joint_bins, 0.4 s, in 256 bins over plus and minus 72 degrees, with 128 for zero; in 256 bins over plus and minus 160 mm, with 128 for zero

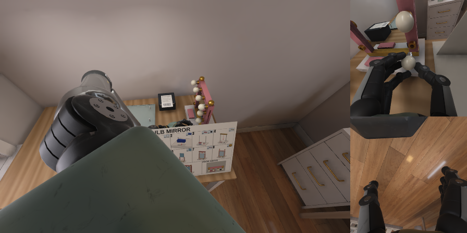R joints 10 25 -115 38 -2 -17 111, 92 -351 411, 0 -12 -99, 100 4 -1, 126, tips 0 -79 143, 23 77 145, 0 78 144, -23 78 145. L joints 37 70 -116 104 55 -8 135, 454 329 833, 87 -31 -38, -42 -87 -27, 24, tips 0 21 144, 23 -15 147, 0 -21 147, -23 0 143. Torso joints 809. Base. Head 49 53. Camera 101 57 1527, 40 45 -80, 75 -66 0

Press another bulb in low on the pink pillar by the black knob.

128 128 128 128 128 128 128 255 128 128 128 128 128 128 128 128 128 128 128 128 130 125 131 128 124 124 127 18 128 128 128 128 128 128 128 128 128 128 128 128 128 128 128 128 128 128
